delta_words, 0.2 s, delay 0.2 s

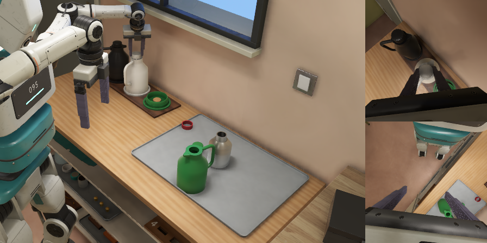R -224 673 985, 0 100 0, 25 0 97, 128. L -185 881 1817, -7 94 33, 98 0 19, 44. Base. Camera 1107, 3 58 82, 100 -5 0

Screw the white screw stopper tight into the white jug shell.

R right 0 L left 1 away 1 cw 40 close 10 B500500500
